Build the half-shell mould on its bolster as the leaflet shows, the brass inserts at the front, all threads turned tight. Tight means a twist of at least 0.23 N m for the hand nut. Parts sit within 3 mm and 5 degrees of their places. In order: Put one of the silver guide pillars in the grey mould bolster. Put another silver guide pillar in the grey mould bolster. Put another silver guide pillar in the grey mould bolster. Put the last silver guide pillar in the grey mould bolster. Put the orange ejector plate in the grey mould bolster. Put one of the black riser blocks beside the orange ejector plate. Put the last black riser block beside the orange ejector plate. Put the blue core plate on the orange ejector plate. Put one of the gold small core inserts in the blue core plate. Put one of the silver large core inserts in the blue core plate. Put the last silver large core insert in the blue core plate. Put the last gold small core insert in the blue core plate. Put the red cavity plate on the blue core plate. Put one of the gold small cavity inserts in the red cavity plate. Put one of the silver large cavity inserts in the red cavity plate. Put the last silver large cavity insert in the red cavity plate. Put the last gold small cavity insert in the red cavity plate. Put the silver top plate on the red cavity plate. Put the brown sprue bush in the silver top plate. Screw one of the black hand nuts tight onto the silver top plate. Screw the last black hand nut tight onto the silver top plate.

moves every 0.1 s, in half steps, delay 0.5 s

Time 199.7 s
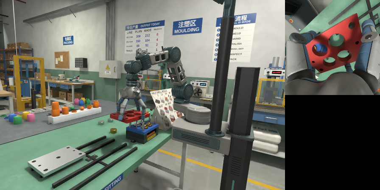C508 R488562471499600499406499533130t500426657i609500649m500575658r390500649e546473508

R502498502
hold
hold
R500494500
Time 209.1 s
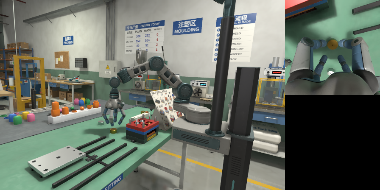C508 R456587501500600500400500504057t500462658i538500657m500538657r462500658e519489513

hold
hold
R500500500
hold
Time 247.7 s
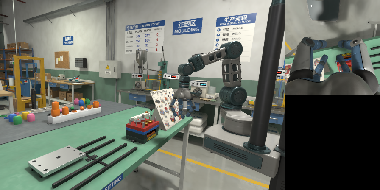C508 R563562468500600500400500495052t500464657i535500657m500535657r464500657e626466484

B478499532
R497502504 B490499514
R497502506 B502500503
B515500504
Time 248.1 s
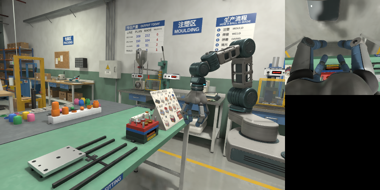C508 R572562441500600500402500478052t500464657i535500657m500535657r464500657e632466467

B527500511
B537500517
B546500522
B554501526
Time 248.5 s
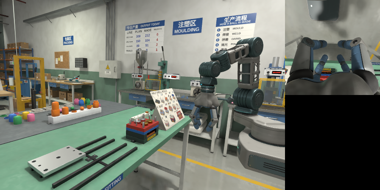C508 R575562433500600500404500472052t500464657i535500657m500535657r464500657e634466462

R498500500 B561501530
B564502531
B565502531
B564502530
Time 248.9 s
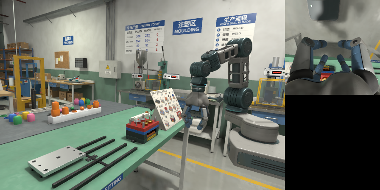C508 R559562438500600500406500467052t500464657i535500657m500535657r464500657e619466469

B561501527
B555501526
B547501523
B538501519
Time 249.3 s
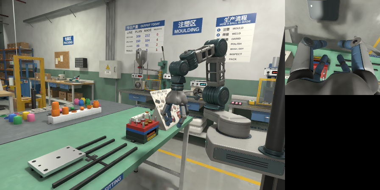C508 R536562441500600500409500459052t500464657i535500657m500535657r464500657e590466478

R502500500 B527500513
B516500507
hold
hold
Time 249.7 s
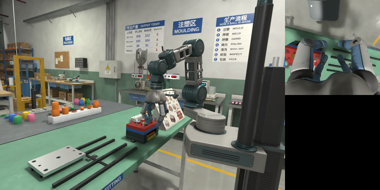C508 R514562443500600500412500452052t500464657i535500657m500535657r464500657e565466484

hold
hold
hold
hold
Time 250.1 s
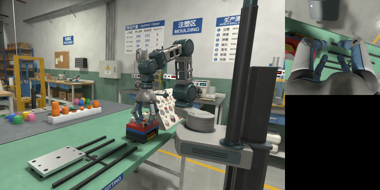C508 R506562443500600500414500450052t500464657i535500657m500535657r464500657e556466485

hold
hold
hold
hold
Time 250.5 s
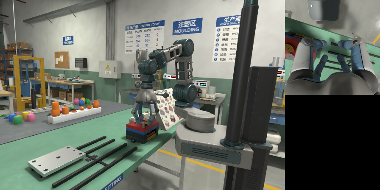C508 R507562443500600500414500450052t500464657i535500657m500535657r464500657e556466485

hold
R488502496500504500500t500497500i503500500m500504500r497500500
R471506489500508500500t500485500i515500500m500516500r485500500
R445514479500516500500t500474500i527500500m500527500r474500500
R422520470500524500500t500466500i535500500m500535500r465500500
R405522463500530500500t500467501i539500500m500538500r462500500
R397524460500532500500t500471501i535500500m500534500r465500500
R393526459500532502500i523500499m500523499r477500499
R393526459500532502500t500489499
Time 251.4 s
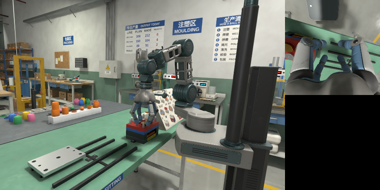C508 R503563442500600500412500453069t500455657i543500658m500543658r457500658e551467482

R393526459500532502500t500495499
R393524459500534502500t500497499
R393524459500534502500
R393526457499532504500
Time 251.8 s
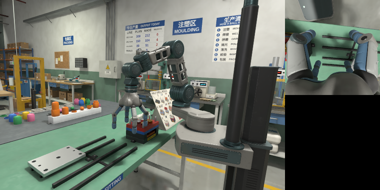C508 R483568434501600500404501473153t500414659i587500659m500586659r413500659e533473472

R393526457499532504500e417562449
R391524457500532502500
R393524461500534502500
R393526459500532502500
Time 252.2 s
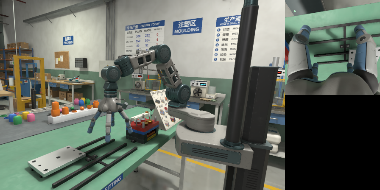C508 R461573426501600500400501497160t500407658i593500658m500594658r407500658e514483461

R399524460499530504500
R408520464499528504500
R433514473500520502500
R458510483500512502500
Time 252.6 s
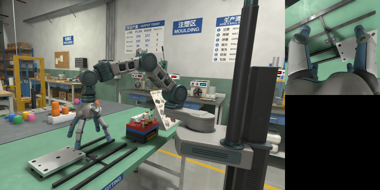C508 R438578418501600500402501520160t500407657i593500658m500594658r407500658e496496450

R481504493500506502500
hold
R498498500
hold
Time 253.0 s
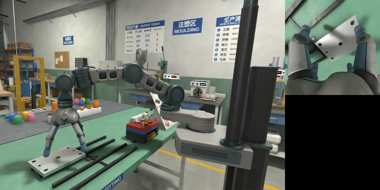C508 R418583410501600500409501541160t500407657i593500658m500594658r407500658e482509439

hold
Ri502500499r498500499
Ri510500495r490500495
Ri515500492r485500492
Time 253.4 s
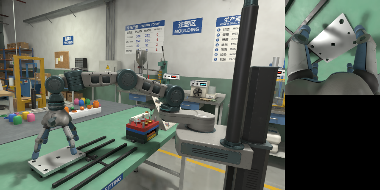C508 R415584409501600500410500544160t500407657i593500658m500594658r407500658e481512437

Ri521500488r480500489
Ri517500489r482500488
Ri513500491r486500490
Ri510500493r488500491
Rr493500494
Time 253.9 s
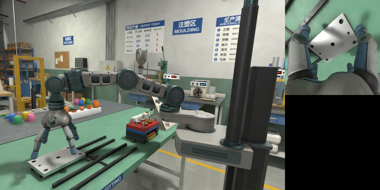C508 R415584409500600500410500544160t500407657i601500654m500594658r399500654e481512437

Ri505500496
R500506500t500505500m500495500
R500518500r499500499
R500538498t500505500
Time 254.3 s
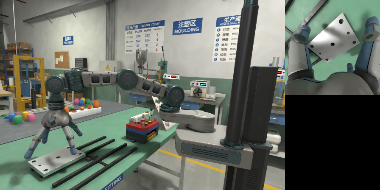C508 R415584409500600500410500544160t500407657i621500641m500594658r378500640e481512437

R500560498t500504500m500496500
R500562500t500506502m500492503r501500501
R500550500t500501500m500497500r500500501e498526502
R500528500500500502500t500506501i499500501m500490502r502500502e500516502
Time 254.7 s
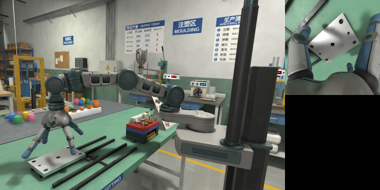C508 R415585409500600500410500544160t500411658i624500639m500590658r377500638e481512437

Rt500498499i500500499m500502498r499500500e502506502
R500502500t500504501i499500501m500495501r501500501
Rt500497499i501500499m500505498r499500499
hold
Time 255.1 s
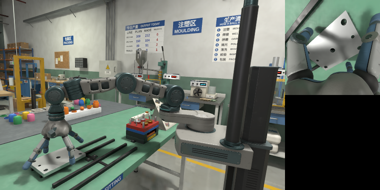C508 R415597408501600500410500544149t500416658i624500638m500584659r376500638e480517436

Rt500503499m500498499
Rt500511499m500490499
Rt500511500m500489500
Rt500511500m500489500
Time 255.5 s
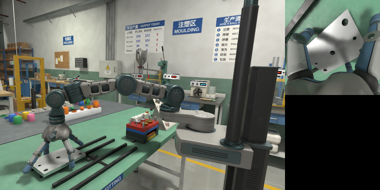C508 R415598408500600500410500544146t500417658i624500638m500582658r377500639e480518436

Rt500502500m500494500
Rt500507501i499500501m500491501r502500502
Rt500516501i496500504m500476501r507500506
Rt500526499i493500506m500462498
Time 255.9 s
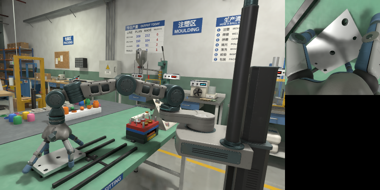C508 R415598408500600500410500544129t500426657i624500638m500574658r376500638e480518436

Ri493500506r507500506
Rt500527498i493500505m500461496r507500505
Ri493500505m500460496r507500505
Ri493500505r507500505
Rt500526499i493500505r507500505
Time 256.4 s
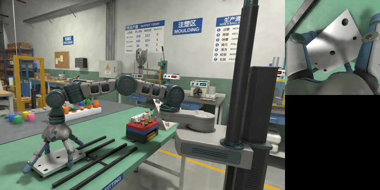C508 R415598408500600500410500544125t500428658i621500641m500572658r381500642e480518436

Ri493500505r507500505
Ri493500504r506500504
Ri494500503r502500501
R502498500
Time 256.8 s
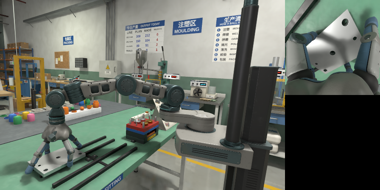C508 R415598408500600500410500544124t500429657i614500647m500572658r388500648e480518436

Ri495500502
Ri494500503r502500501
hold
hold
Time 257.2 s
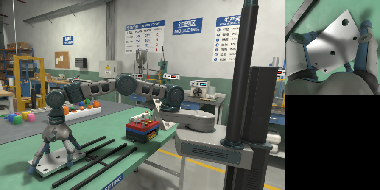C508 R415598408500600500410500544124t500429657i604500653m500572658r395500653e480518436

Rt500523500i503500498m500476500r498500498
Ri504500498
Ri505500497m500475500r499500499
Ri502500499m500473500r501500500
Ri499500500m500472500
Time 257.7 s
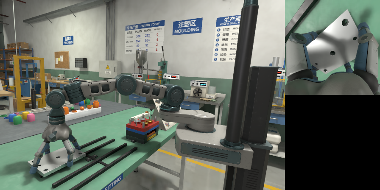C508 R415598408500600500410500544124t500429657i601500654m500573658r396500653e480518437

Ri497500501
hold
R500498500
hold
hold
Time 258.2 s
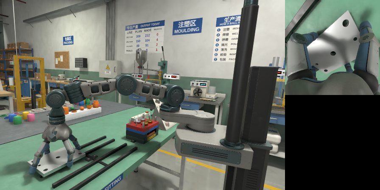C508 R415598408500600500410500544124t500431658i603500652m500575657r396500652e480518436

R500490500
R500482500
R500476500
R502474500
R502474500
R500482500
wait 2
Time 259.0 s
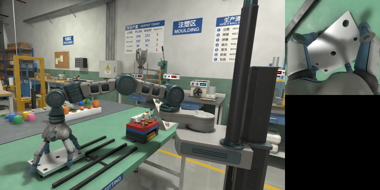C508 R415597408500600500410500544124t500432658i603500653m500576657r396500652e480517437

hold
hold
R509490509
R517486523
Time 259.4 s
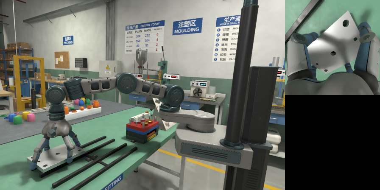C508 R415594408500600500410500544124t500432658i603500653m500576657r396500652e480516437

R529476547
R543468565
R553462579
R560460586e551442577
R561460590
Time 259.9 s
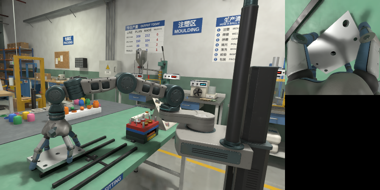C508 R416594409500600500410500544124t500432658i603500653m500576657r396500652e481514439

R561460590
R559460590
R559460588
R561460590
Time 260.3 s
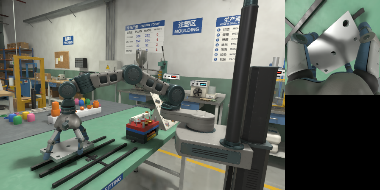C508 R425588423499600500410499544124t500432658i603500653m500576657r396500652e490502453

R561458590
R559460590
R559460588
R559460588
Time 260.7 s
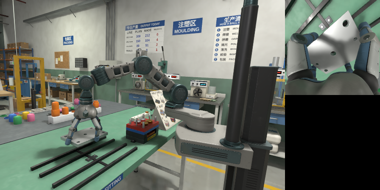C508 R439580444499600500410499544124t500432658i603500653m500576657r396500652e503490467

R559460590e567474551
R559460590
R559460588
R553464579
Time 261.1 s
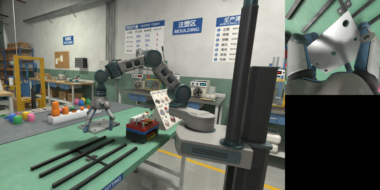C508 R451573462499600500410500544124t500432658i603500653m500576657r396500652e517481479

R546470568
R531484547
R516494525
R505500509
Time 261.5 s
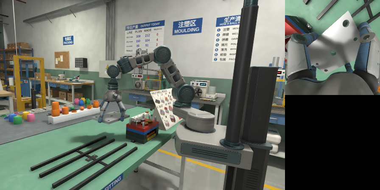C508 R464566481499600500410500544124t500432658i603500653m500576657r396500652e531475489

hold
hold
hold
R500494498
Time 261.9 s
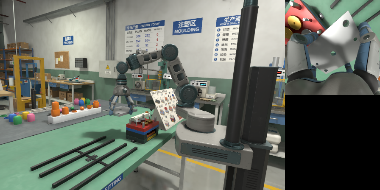C508 R471563491500600500410500544124t500432658i603500653m500576657r396500652e538473494

hold
hold
R514494500
R531496499
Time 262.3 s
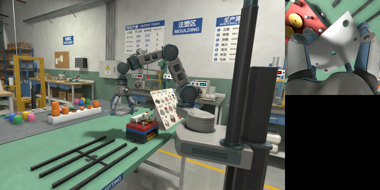C508 R471564492500600500410500544124t500432658i603500653m500576657r396500652e538473494

R557496499
R578496496
R591496498
R594496496
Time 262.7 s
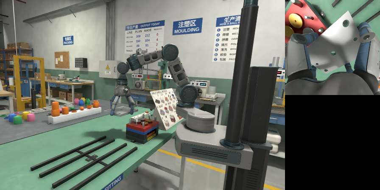C508 R471564492500600500410500544124t500432658i603500653m500576657r396500652e539473494

R592498496
R585498497
R567496498
R543496499
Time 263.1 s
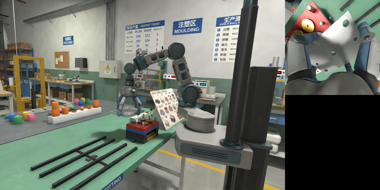C508 R488564491499600500410499544124t500432658i603500653m500576657r396500652e552469494

R520502499
R506508499
R500512500
R500512500
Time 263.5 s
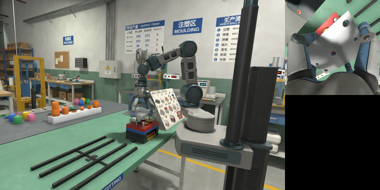C508 R504564490499600500410499544124t500432658i603500653m500576657r396500652e567466495

R500506500
hold
hold
R500502500
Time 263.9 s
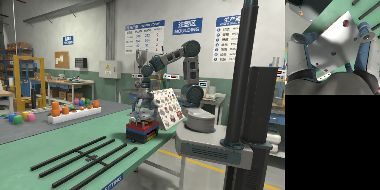C508 R506567490500600500410500544124t500432658i603500653m500576657r396500652e568466495

R502512500500502500500
R502520500
R500522498
R500520498
R500516500
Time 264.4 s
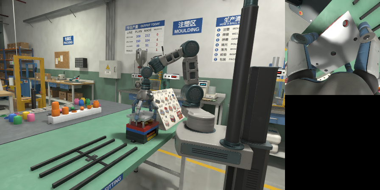C508 R505569490500600500410500544124t500432658i603500653m500576657r396500652e567466495

R502506500
hold
hold
R500500500t500510500m500485501
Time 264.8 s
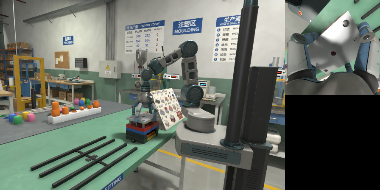C508 R506574490500600500410500544124t500432658i603500653m500576657r396500652e564467495

Rt500499500m500499500
Rt500498500m500502500
Rt500496500m500504500
Rt500486500i506500497m500510500r494500497
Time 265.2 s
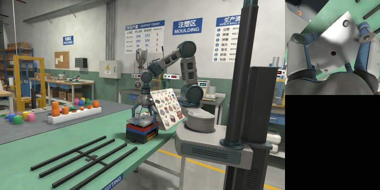C508 R506575490500600500410500544124t500432658i603500653m500576657r396500652e563467495

Rt500484499i511500494m500510500r487500492
Rt500489499i516500490m500504500r485500490
Rt500497500i514500490m500499501r487500490
R500492500i511500492r491500493
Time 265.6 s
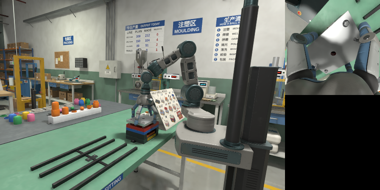C508 R506575490500600500410500544130t500430658i603500653m500579657r396500652e563467495

R500480500i507500494
R500462500m500499500r497500497
R500442500
R500438498
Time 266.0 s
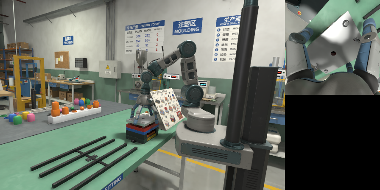C508 R506575490500600500410500544151t500415657i618500643m500586657r381500642e563467495

R500450498
R500472500
hold
R500498500
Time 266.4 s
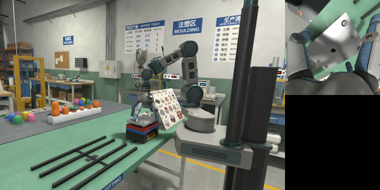C508 R506568490500600500410500544150t500416658i624500638m500584658r376500638e568466495

hold
hold
hold
Rt500498500i496500504m500502500r504500504
